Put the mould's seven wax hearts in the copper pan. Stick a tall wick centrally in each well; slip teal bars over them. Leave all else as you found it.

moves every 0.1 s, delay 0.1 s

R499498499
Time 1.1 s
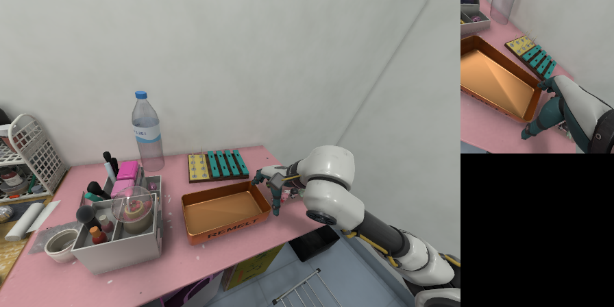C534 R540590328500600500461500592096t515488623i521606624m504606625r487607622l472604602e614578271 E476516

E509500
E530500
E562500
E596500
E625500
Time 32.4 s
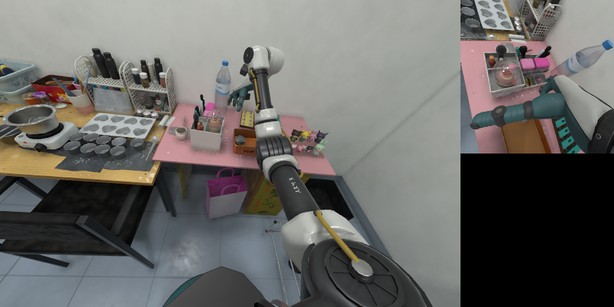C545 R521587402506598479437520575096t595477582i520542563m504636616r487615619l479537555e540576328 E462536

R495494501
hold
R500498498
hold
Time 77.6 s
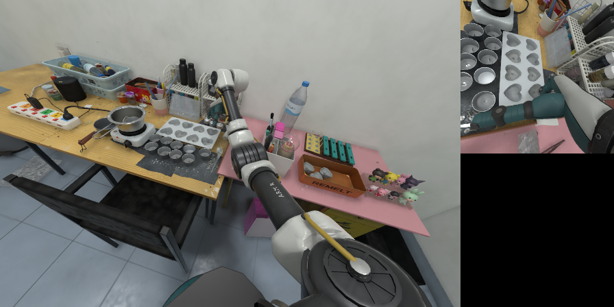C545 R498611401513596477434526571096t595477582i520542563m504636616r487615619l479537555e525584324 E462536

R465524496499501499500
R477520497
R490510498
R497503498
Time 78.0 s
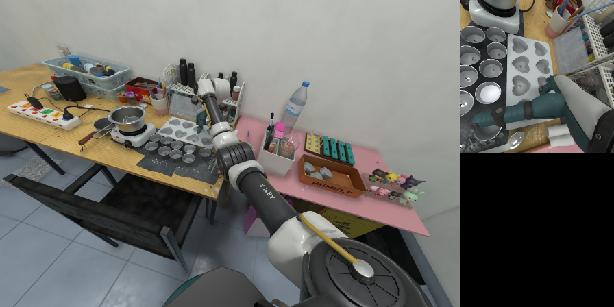C545 R486621400514596475435528571096t595477582i520542563m504636616r487615619l479537555e515583321 E462536

hold
hold
R500505498
R500512499500501501500
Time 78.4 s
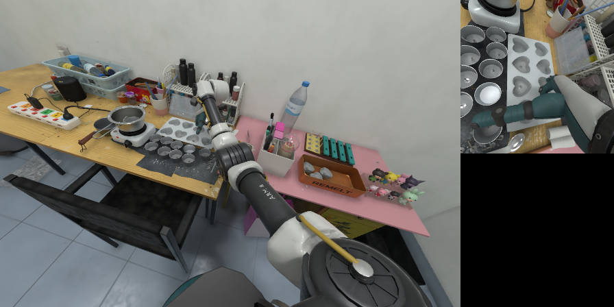C545 R485621401514596475435528571096t595477582i520542563m504636616r487615619l479537555e515583321 E462536

R501516498
R501513498
R501512498
R500510499
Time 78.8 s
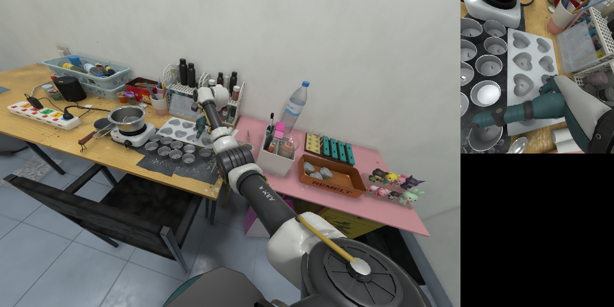C545 R485628401513596475436528572096t595477582i520542563m504636616r487615619l479537555e515585320 E462536

R498507500
R497503500
R497499500
hold
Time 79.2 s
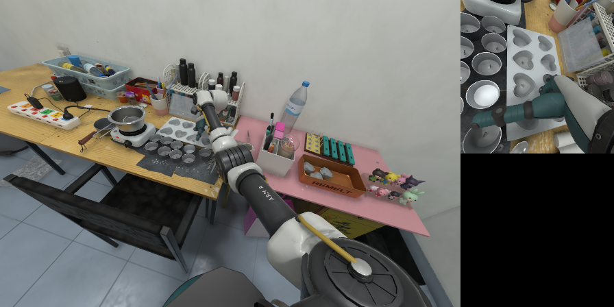C545 R485631401513596475436528572096t595477582i520542563m504636616r487615619l479537555e515585320 E462536

hold
Rm501502499
Rm501501500
Rm502501499r500493502
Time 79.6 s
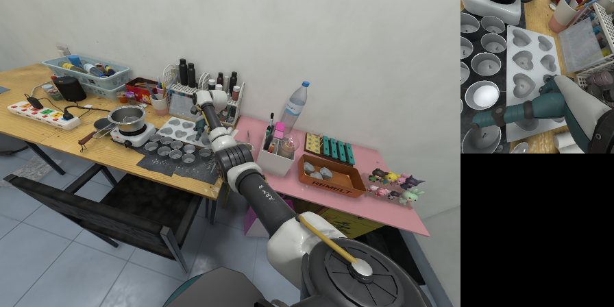C545 R484631401513596475436528572096t595477582i520542563m504636616r487615619l479537555e514584320 E462536

Rm502502499
Rr500493502
Rm500503498r500493502
Rm499504497r500493502
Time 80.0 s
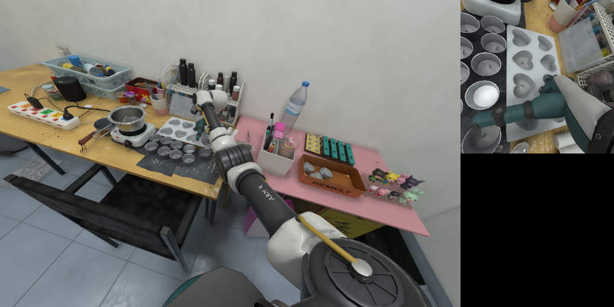C545 R484631401513596475436527572096t595477582i520542563m505636617r487608621l479537555e514584320 E462536

Rr500493502
Rm499505496r500493502
hold
Rr500494501
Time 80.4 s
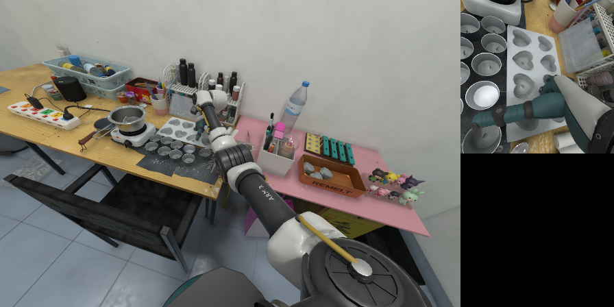C545 R484631401513596475436527572096t595477582i520542563m503635616r487605622l479537555e514584320 E462536

Rm502505496
Rm503505496
Rm504505497
Rm505504498
Rm504503498
R501494498m503504497
R501488498501499499500m502505497
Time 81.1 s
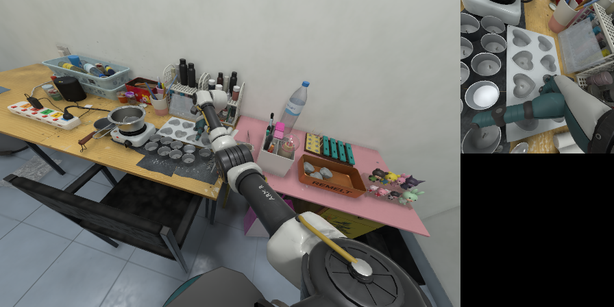C545 R484631402513596475436527572096t595477582i520542563m505635617r488604622l479537555e514584320 E462536

R500482498m500505497
R500478497m499505496
R500482497m498505496
R500489498m499505496
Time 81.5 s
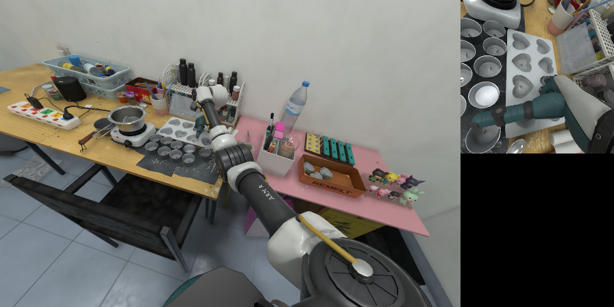C545 R485626401514596476435527571096t595477582i520542563m504636616r488604622l479537555e514584321 E462536

Rm500504497
Rm503503498
Rm505502499
Rm505501500
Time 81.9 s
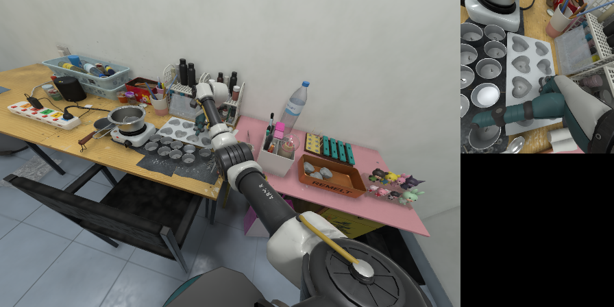C545 R485624401514596476435527571096t595477582i520542563m502636615r488603622l479537555e514583321 E462536

Rm505501500
Rm503502499
Rm501505497
Rm499506496
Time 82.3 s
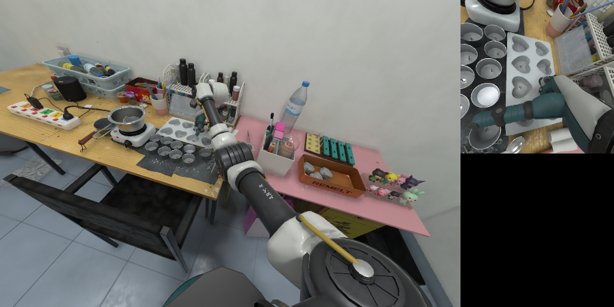C545 R485624401514596476435527571096t595477582i520542563m506634618r488603622l479537555e514583321 E462536

R502497498m497506496
R505493498500503500500m497505496
R510487499500506500500
R517480500501511500500m502504497
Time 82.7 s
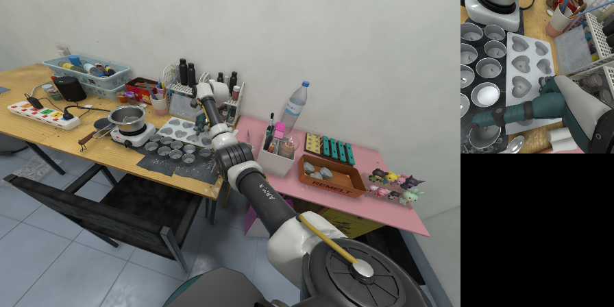C545 R485623401514596475436528572096t595477582i520542563m502636616r488603622l479537555e515583321 E462536

R523475500501515500500m505504497
R527473500501517500500m505505497
R529471501501518500500m505505496
R531472501501519500500m505505496
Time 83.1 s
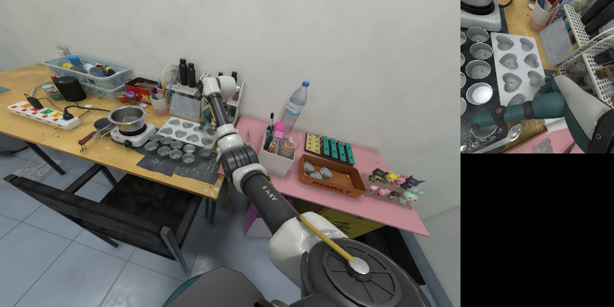C545 R493615402509596475451526583096t595477582i520542563m504636616r488603622l479537555e520586321 E462536

R532471501501519500500m504505496
R532472501501518500500m503505497
R533472501502518499500m501504497
R534472501502519499500m500504498
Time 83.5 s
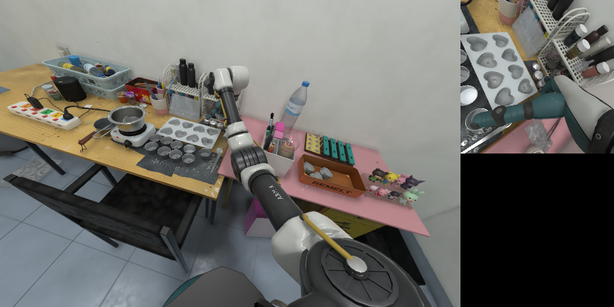C545 R506604403502597475474525593096t595477582i520542563m506636616r488604622l479537555e527586323 E462536

R534473501501519500500m498504498
R535474502501519500500
R537474502502518500500m499504497
R539474502502518500500m501504497
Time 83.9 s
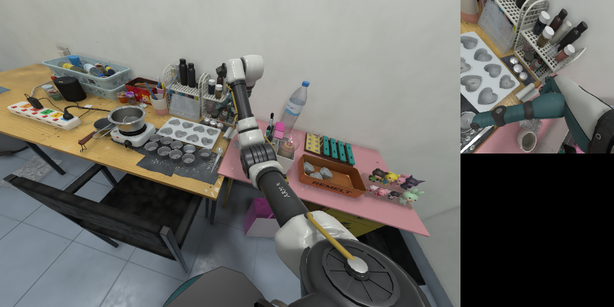C545 R519594404496597477500523597096t595477582i520542563m503636616r488603622l479537555e533584325 E462536

R539476501501518500500m503503497
R538478501501517499500m505503497
R535481502501515499500
R528485501501512500500m504504497
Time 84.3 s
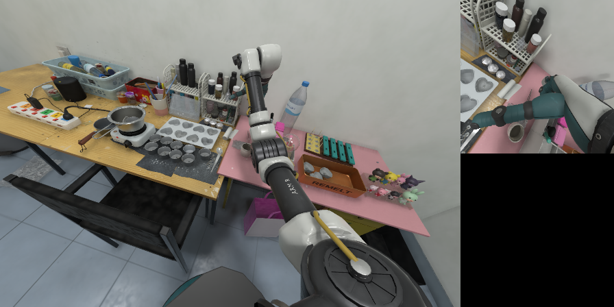C545 R536584406490598481527521594096t595477582i520542563m504635616r488603622l479537555e541578327 E462536

R519490500501508500500m503503498
R510494499m502503499
Rm501502499
Rm499502499
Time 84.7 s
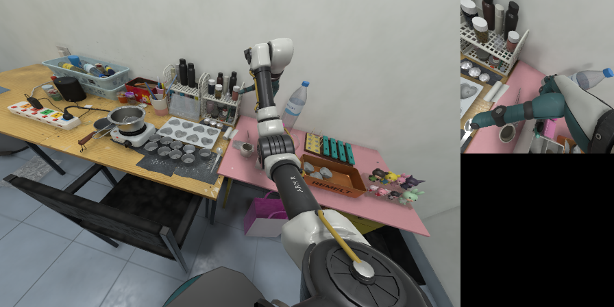C545 R543581407488598483536520591096t595477582i520542563m505635617r488603622l479537555e543576328 E462536

Rm498504498
Rm498505497
Rm499506496
Rm501505496 B503504492
